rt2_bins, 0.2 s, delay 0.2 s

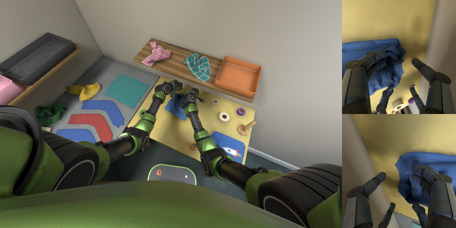R 657 -84 69, 40 -11 -91, -84 36 -41, 55, tips 0 -37 145, 12 36 147, -12 36 147. L 702 33 66, 31 -25 -92, 79 -46 40, 55, tips 0 36 145, 12 -36 146, -12 -36 146. Base. Camera 97 8 876, 45 6 -89, 13 -99 0

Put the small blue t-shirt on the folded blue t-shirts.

0 125 130 129 128 129 128 137 128 127 128 128 129 128 128 129 128 125 129 129 128 128 129 137 128 129 128 128 128 128 128 128 128 128 128 128
